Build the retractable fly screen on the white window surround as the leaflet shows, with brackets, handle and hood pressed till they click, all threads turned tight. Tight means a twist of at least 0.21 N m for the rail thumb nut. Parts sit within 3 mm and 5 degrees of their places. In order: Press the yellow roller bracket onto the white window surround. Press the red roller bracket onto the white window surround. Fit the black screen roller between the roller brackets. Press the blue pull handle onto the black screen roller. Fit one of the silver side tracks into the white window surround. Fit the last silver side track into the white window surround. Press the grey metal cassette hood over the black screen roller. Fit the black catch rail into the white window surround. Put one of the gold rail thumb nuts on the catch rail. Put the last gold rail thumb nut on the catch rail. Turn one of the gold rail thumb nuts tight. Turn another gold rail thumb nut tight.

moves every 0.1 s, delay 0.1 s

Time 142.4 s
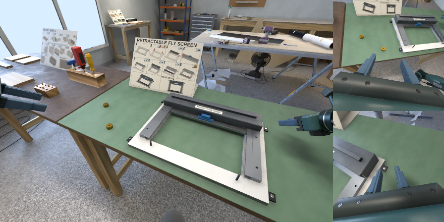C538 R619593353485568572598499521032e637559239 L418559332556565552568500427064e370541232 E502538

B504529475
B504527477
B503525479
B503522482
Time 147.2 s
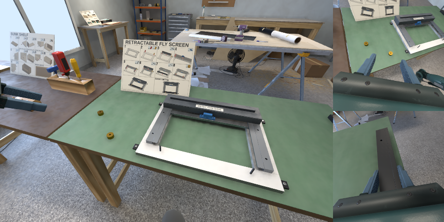C538 R692609339523559577596501471046e638555237 L418559332556565552568500427064e370541232 E502538

R500501500500500500490
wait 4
R494489500500498500500
R485476500500495500500
R472469500500491500500
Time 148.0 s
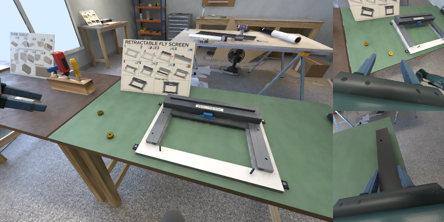C538 R688604339521559578597500474046e639551235 L418559332556565552568500427064e370541232 E502538

R459470501500487501500
R454471501500485501500
R453472501500485500500
R451475501500485500500
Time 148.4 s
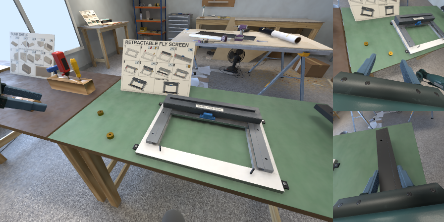C538 R672593339506560580600500492046e639540230 L418559332556565552568500427064e370541232 E502538

R449478501500484500500
R447483500500484501500
R446486500500484501500e499495493
R446491500500485500500
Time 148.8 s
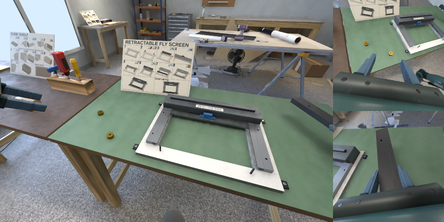C538 R646584339485560579598500519046e639531225 L418559332556565552568500427064e370541232 E502538

R445495500501485500500
R445498500501485501500
R445498500500485501500
R445499499500485500500
